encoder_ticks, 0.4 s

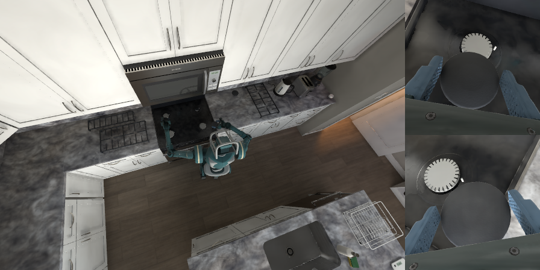R joints 44 37 -48 122 -130 68 15, 472 -46 98, 49 56 -67, 75 -66 0, 89. L joints 21 57 0 84 -130 55 6, 579 563 99, 78 14 -61, 18 -98 0, 75. Torso joints 436. Base. Camera -340 300 1722, 38 -10 -92, -11 -99 6
2543,2473,1503,3432,570,2827,2221,89,2290,2693,2048,3002,567,2677,2115,75,436,0,0,2048

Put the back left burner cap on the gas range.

2543,2474,1504,3434,570,2827,2221,79,2289,2693,2048,3003,566,2677,2117,65,436,-3,9,2058
